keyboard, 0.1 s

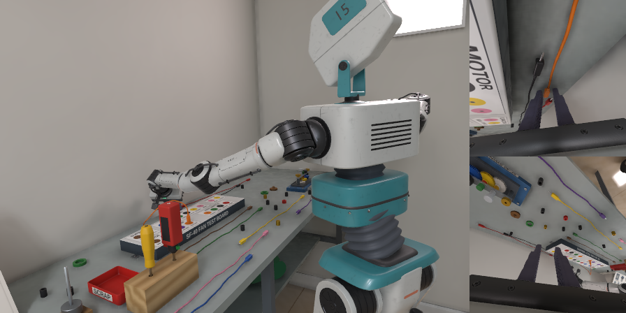R 308 250 1489, -71 71 2, -3 0 -100, 30. L -287 457 1373, 10 71 70, -99 0 14, 24. Base. Camera 1324, -1 17 99, 100 6 0

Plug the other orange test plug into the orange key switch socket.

L> x24
